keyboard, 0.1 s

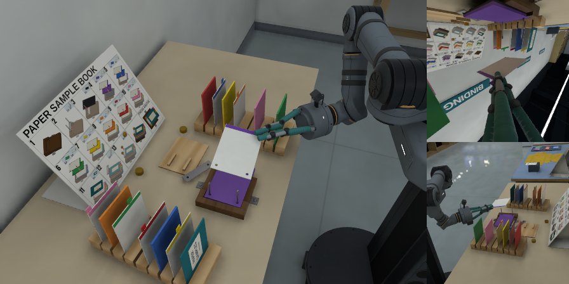R 121 668 674, -93 -1 -37, 28 65 -71, 6. Base. Camera 832, 0 72 70, 100 0 0

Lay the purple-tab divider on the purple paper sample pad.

> a4 f10 s1 k2 e1 l1 x6
